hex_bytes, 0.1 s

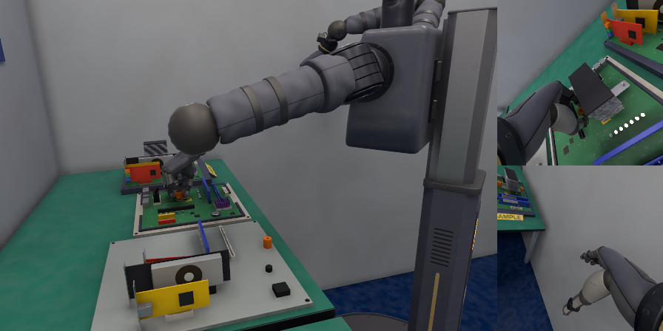R 239 95 1416, 0 100 0, -80 0 60, 96, tips 15 -12 123, 21 106 124, 4 106 125, -13 107 122, -28 104 102. L -208 348 920, 0 100 0, 98 0 17, 10, tips 15 -30 124, 16 -65 126, 6 -45 70, -10 -41 62, -22 -41 56. Base. Camera 388, -1 29 96, 100 3 0

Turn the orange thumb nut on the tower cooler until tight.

800800800800800800000800800800800800800800800800800800800800800800800800800800800800FFF8057957E581486C7E5800800800800800800800800800800800800
